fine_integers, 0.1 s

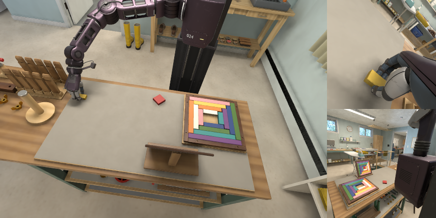R 556 -453 28, 0 0 -100, 98 21 0, 19, tips 13 24 104, 20 56 105, 6 56 105, -8 34 53, -18 33 48. Base. Camera 928 59 665, -58 -13 -81, -33 94 9
55550,-45306,2817,19714,24438,-37,1877,1327,2448,10406,1994,5577,10519,574,5593,10485,-802,3362,5309,-1798,3315,4829,0,0,0

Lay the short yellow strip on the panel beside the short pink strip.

55631,-45226,4354,19712,24436,-34,398,1483,4095,9878,1879,4554,10256,449,4677,10116,-802,3362,5113,-1696,3318,4682,7,-3,-1
